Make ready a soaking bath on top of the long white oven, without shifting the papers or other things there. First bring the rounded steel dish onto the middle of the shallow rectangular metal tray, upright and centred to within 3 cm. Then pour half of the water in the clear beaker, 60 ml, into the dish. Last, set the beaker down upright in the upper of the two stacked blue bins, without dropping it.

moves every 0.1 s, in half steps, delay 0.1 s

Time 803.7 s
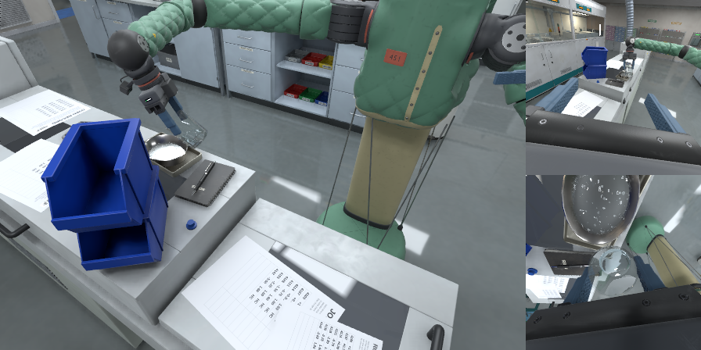C542 R441611424530595499503500600065e438567550 L598557362402511516517513598110e718657368

R508482501501500536500
R506484500501500536500
R504486500501500536500
R506490500501500538500
R504490502501500536500
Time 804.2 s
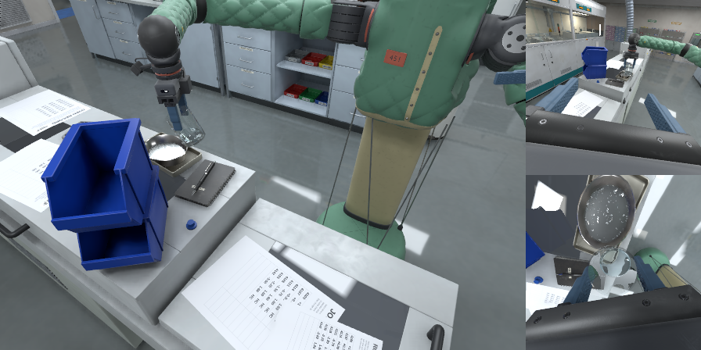C542 R442608424496600500503500600065e438564550 L598557362402511516517513598110e718657368

R504490502501500536500
R504494500501500534500
R504496500500500530500
R502496500501500520500
R502496502501500512500
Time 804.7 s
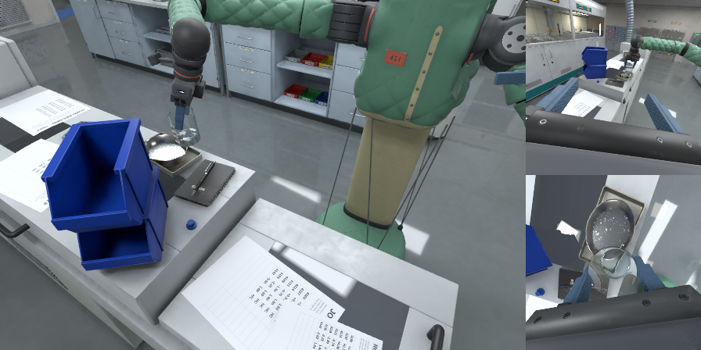C542 R442607424468595501503500600065e438562548 L599557362402511516517513598110e718657368

hold
hold
hold
hold
hold
